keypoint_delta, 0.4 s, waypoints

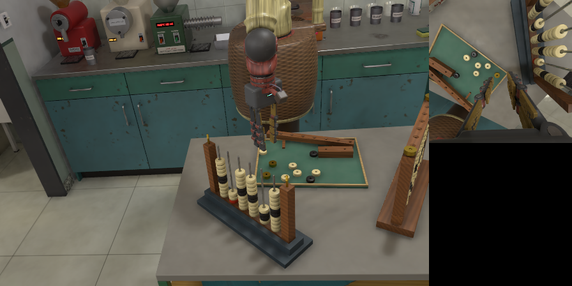R 75 598 915, 0 100 1, -86 0 -51, 35. Base. Camera 781, -7 54 84, 99 12 0

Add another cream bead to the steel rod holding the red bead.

R588616579505499490496499508 B500500500
